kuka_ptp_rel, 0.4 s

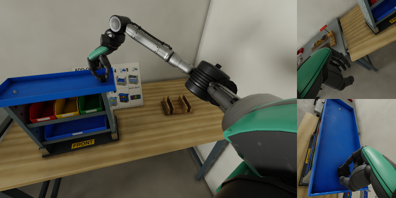R joints 75 36 -52 75 79 -78 -16, 601 -160 356, 0 0 -100, 68 73 0, 16, tips 14 26 124, 16 69 125, 7 44 65, -10 41 58, -21 40 53. L joints -6 57 31 115 69 -86 -5, 404 435 301, -3 1 -100, -98 22 4, 22, tips 15 -28 125, 22 -65 125, 4 -65 125, -13 -65 121, -28 -67 109. Torso joints 365. Base. Head -34 38. Camera 83 -48 634, 64 -44 -63, -56 -83 1

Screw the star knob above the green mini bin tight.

R: PTP_REL {A1 -0.54, A2 1.43, A3 -1.03, A4 4.76, A5 -6.14, A6 1.28, A7 13.54}
R: GRIP(0.9)
R: SET_middle({middle_x 0.0, middle_y 1.0, middle_z -0.6})
R: SET_ring({ring_x -0.9, ring_y 0.7, ring_z -1.3})
L: PTP_REL {A1 0.08, A2 0.07, A3 -0.13, A4 -0.05, A5 0.00, A6 0.05, A7 0.04}
L: GRIP(21.2)
